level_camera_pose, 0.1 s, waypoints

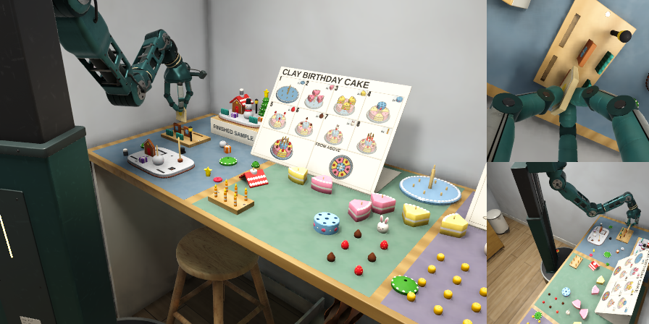R -225 387 1350, 0 100 1, -68 1 -74, 7, tips 0 -15 153, 9 5 152, -9 5 151. Base. Camera 498, 0 41 91, 100 0 0
R444597588500600501432501426007t500500500i500500500m500500500 B500500500

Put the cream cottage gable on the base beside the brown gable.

R440594566500600500432500427000t500506497i495498498m503498498
